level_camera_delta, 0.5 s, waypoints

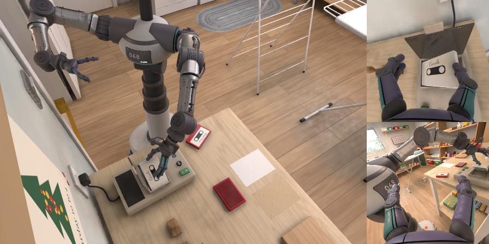R -331 616 681, 99 7 -15, -16 14 -98, 83, tips 0 -50 96, 8 49 97, -8 49 97. L -92 713 338, -57 63 -53, -42 33 84, 72, tips 0 44 96, 8 -39 97, -8 -39 97. Camera 1707, 1 81 58, 100 -1 0

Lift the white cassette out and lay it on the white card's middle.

R500500499 L514472477482501495488t500487501i500500500m500500500
